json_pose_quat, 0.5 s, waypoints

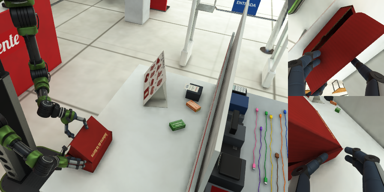R 569 -141 110, 60 60 -53, 80 -44 42, 41, tips 0 -29 145, 12 30 147, -12 29 147. L 482 5 172, 47 4 -88, 67 64 38, 76, tips 0 46 146, 12 -46 147, -12 -47 146. Base. Camera 1097 -774 1261, -22 73 -65, 94 33 6
{"right": {"position": [0.569, -0.141, 0.110], "rotation": [0.064, -0.697, -0.528, -0.482], "gripper": 0.041, "thumb": [0.000, -0.029, 0.145], "index": [0.012, 0.030, 0.147], "middle": [-0.012, 0.029, 0.147]}, "left": {"position": [0.482, 0.005, 0.172], "rotation": [0.209, 0.407, 0.881, 0.119], "gripper": 0.076, "thumb": [0.000, 0.046, 0.146], "index": [0.012, -0.046, 0.147], "middle": [-0.012, -0.047, 0.146]}, "base": [0.000, 0.000, 0.000]}

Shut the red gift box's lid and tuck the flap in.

{"right": {"position": [0.569, -0.141, 0.103], "rotation": [0.060, -0.698, -0.531, -0.477], "gripper": 0.055, "thumb": [0.000, -0.043, 0.147], "index": [0.012, 0.031, 0.147], "middle": [-0.012, 0.030, 0.147]}, "left": {"position": [0.469, -0.002, 0.132], "rotation": [0.307, 0.316, 0.877, 0.190], "gripper": 0.075, "thumb": [0.000, 0.047, 0.146], "index": [0.012, -0.046, 0.146], "middle": [-0.012, -0.044, 0.147]}, "base": [0.001, 0.001, 0.001]}
